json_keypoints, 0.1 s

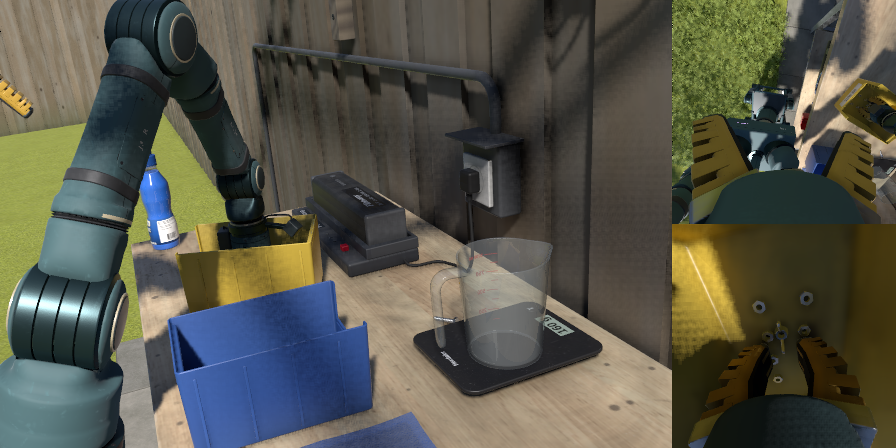R 393 -457 29, 0 0 -100, -92 39 0, 30. L 458 -80 378, 0 0 -100, 0 -100 0, 87. Camera -683 -286 506, 90 -28 -34, -33 -94 -11
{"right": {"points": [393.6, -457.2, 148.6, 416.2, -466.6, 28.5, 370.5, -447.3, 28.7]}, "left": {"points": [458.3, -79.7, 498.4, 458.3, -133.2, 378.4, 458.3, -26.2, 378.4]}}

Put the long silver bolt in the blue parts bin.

{"right": {"points": [391.5, -459.8, 183.7, 413.4, -468.9, 63.6, 369.2, -450.2, 63.7]}, "left": {"points": [458.0, -79.5, 498.5, 458.0, -133.0, 378.6, 458.0, -26.0, 378.5]}}
